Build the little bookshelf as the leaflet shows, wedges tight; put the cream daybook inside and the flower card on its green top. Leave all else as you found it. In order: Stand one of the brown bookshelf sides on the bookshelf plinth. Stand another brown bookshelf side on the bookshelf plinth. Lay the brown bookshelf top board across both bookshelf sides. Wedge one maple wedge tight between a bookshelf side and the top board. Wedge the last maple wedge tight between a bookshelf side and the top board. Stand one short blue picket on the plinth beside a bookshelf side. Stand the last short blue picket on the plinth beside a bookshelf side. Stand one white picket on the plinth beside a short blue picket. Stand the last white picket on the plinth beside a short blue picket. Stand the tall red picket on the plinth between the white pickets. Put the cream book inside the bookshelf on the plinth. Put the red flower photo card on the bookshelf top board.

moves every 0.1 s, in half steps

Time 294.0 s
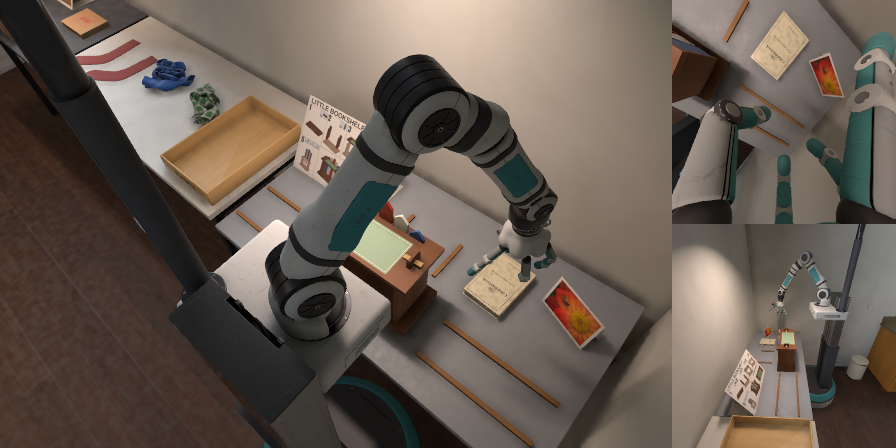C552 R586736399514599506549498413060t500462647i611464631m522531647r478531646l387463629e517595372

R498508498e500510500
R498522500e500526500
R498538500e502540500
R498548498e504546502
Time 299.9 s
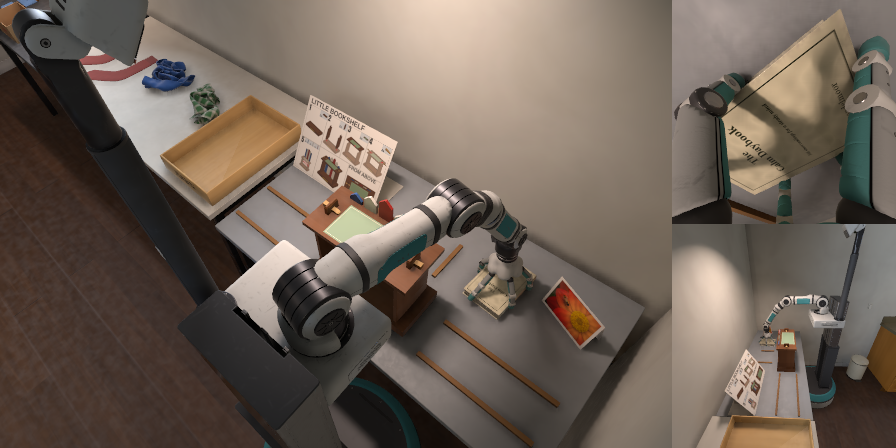C552 R602831436508599492567489426141t500420648i608465634m544564648r456564648l391464633e543690404

R498494498t500529501i493502505m489479502r511479502l506502505
R498486498i494502505m490479501r510479501l506502505
R500474498i494502505
R500460500t500528501m491479501r509478501
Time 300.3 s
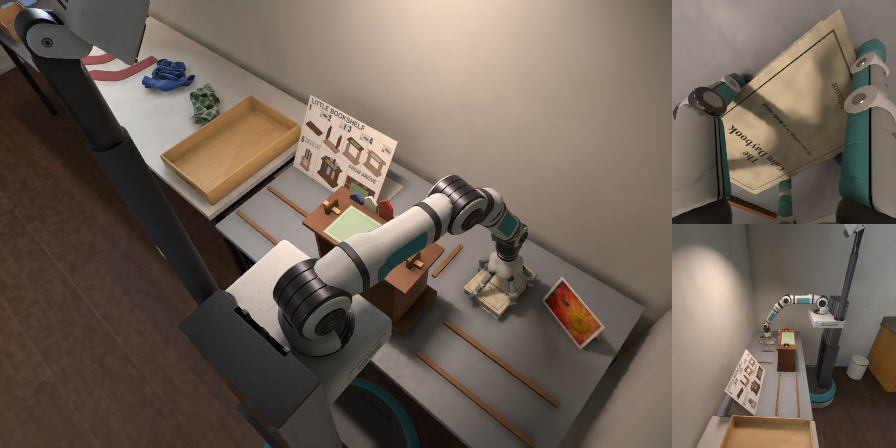C552 R602828436508599492567489426140t500420648i607466635m544564648r456564648l391465633e543688404

R500444500
R498438500i493502505m493478501r508478501l507502505
R500442498
R498454498
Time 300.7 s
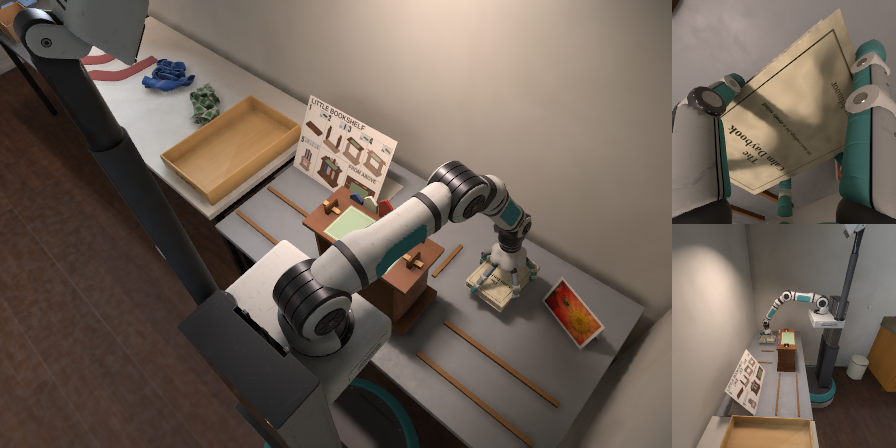C552 R602817436508599492567489426140t500420647i607466635m544563648r456563648l392465633e543677404

R500466498m493478502r506478502
R500480500
Rm494477502r506477502
R498494498
hold
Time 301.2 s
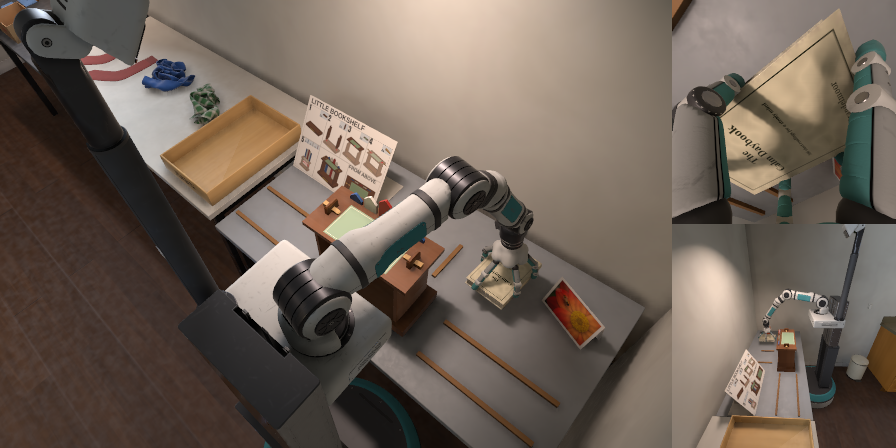C552 R602814436508599492567489426140t500420647i606466635m544563648r456563648l392465633e542674404

Rm495477501r505476501
B497500500
B489500500
Rm496476501r504476501 B478501500
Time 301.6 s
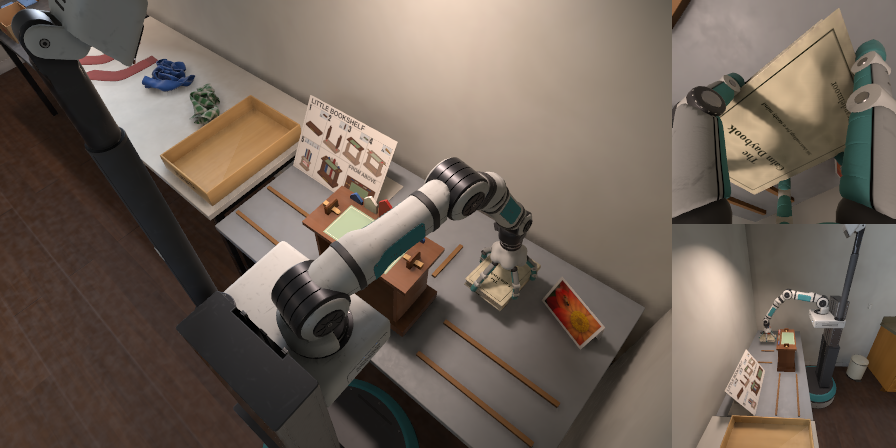C552 R600815434507599491567489426140t500419647i606466635m544563648r456563648l392465633e541673402

B467501500
B456501500
B448501500
Rm497477501r503477501 B442502500
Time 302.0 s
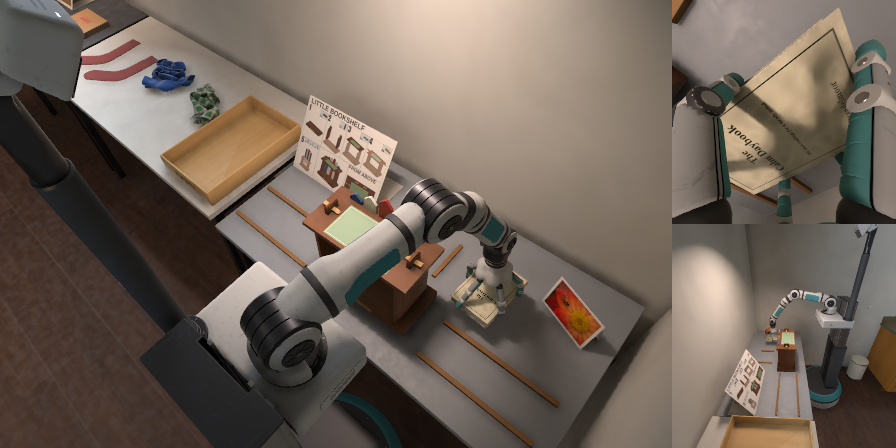C552 R585814419508599492567489426140t500419647i606466635m544563648r455562648l392465633e528673389

B438502500
B436501500
Rm498476501 B436501500
B438502500
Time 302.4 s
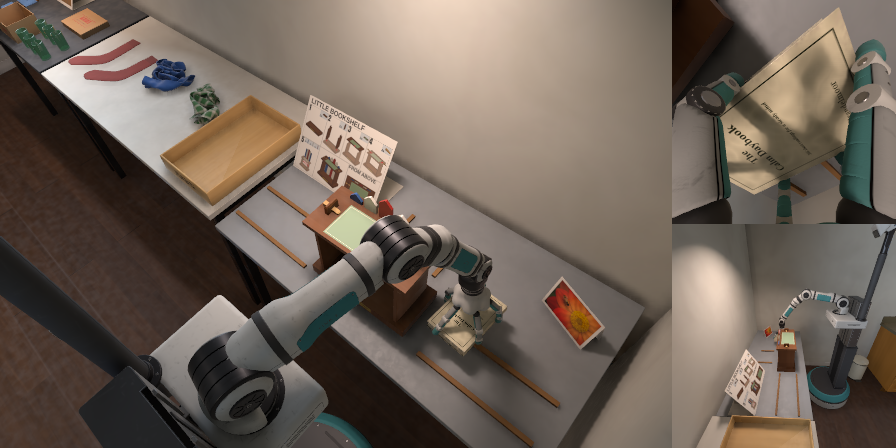C552 R566814399508599492567489426140t500419647i606466635m545562648r455562648l392465633e509673369

Rm499476501r502476501 B443502500
B450501500
B458501500
B468501500
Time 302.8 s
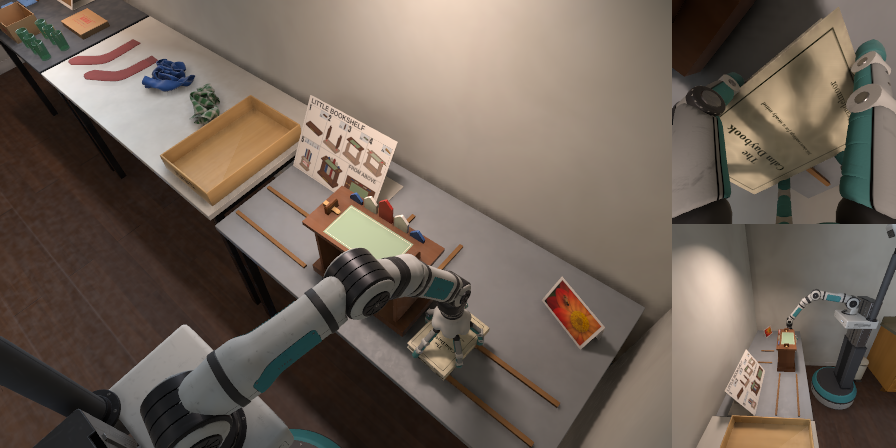C552 R551814384508599492567489426140t500419647i606466635m545562648r455562648l392465633e493674353

Rm499477501r501476501 B479500500
B490500500
hold
hold
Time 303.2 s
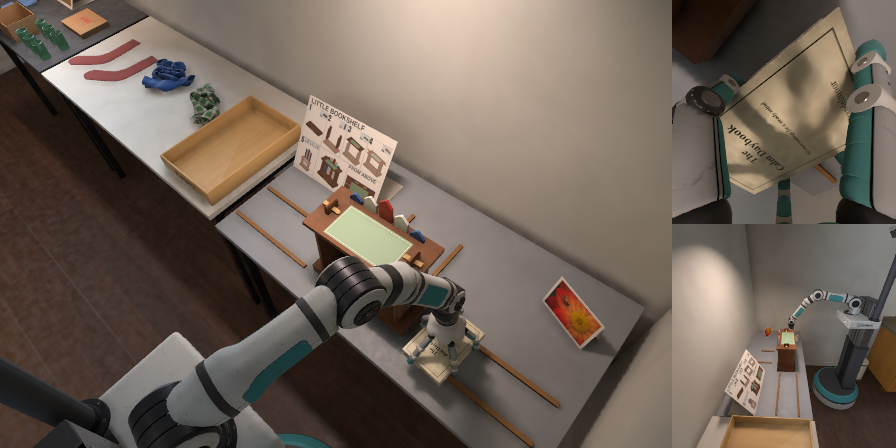C552 R548814382508599492567489426140t500419647i606466635m545562648r455562648l392465633e489674349

Rm500477501r500477501
hold
hold
hold
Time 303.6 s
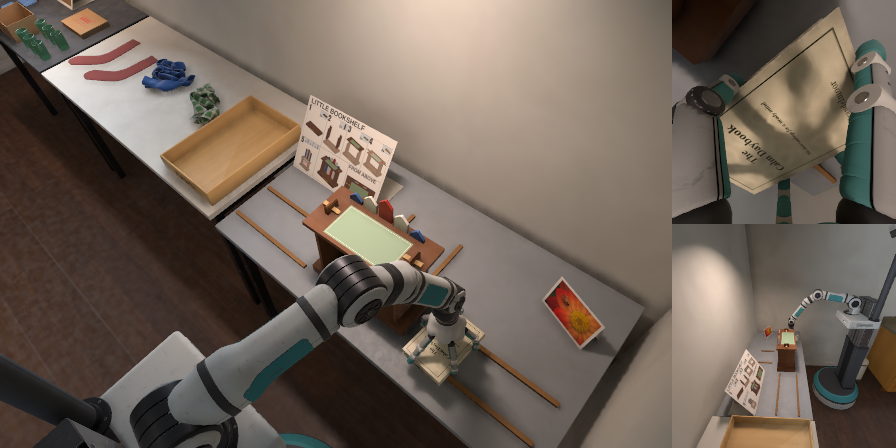C552 R548814381508599492567489426140t500419647i606466635m545562648r455562648l392465633e489673349

Rm501477501r499477501
hold
hold
R498490498
R498484498m502477501r498476501
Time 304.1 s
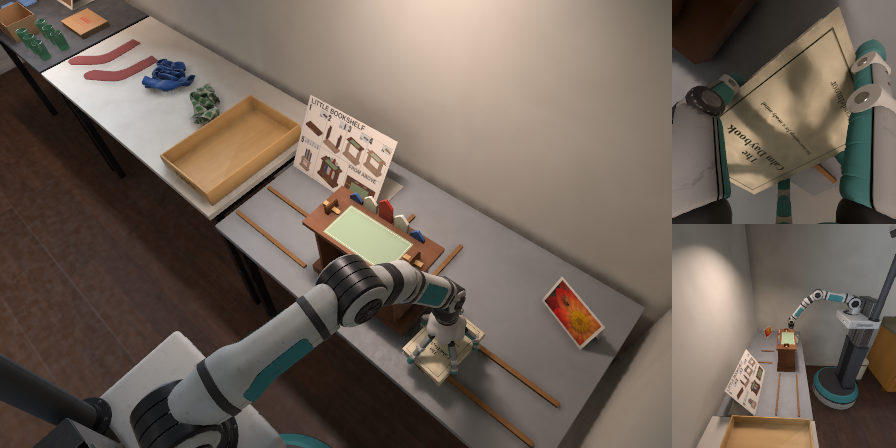C552 R548813381508599492567489426140t500419647i606466635m545562648r455562648l392465633e489673349

R496478494502496500500
R490474486504492498500
R478474476506484498500
R467476467508476496500
